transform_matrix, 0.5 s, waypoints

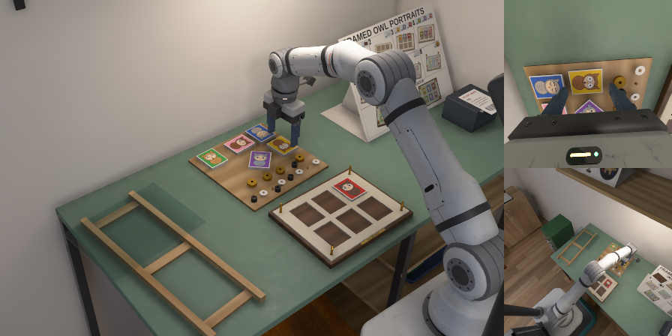R 732 -54 56, 0 0 -100, -99 -12 0, 77. Base. Camera -319 810 1032, 63 -46 -63, -58 -81 0
matrix: 0.125 -0.992 -0.001 0.732 -0.992 -0.125 -0.001 -0.054 0.001 0.001 -1.000 0.056; gripper: 0.077
base: 0.000 0.000 0.000

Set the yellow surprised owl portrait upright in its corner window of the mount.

matrix: 0.126 -0.992 0.000 0.735 -0.992 -0.126 -0.001 -0.057 0.001 0.000 -1.000 0.027
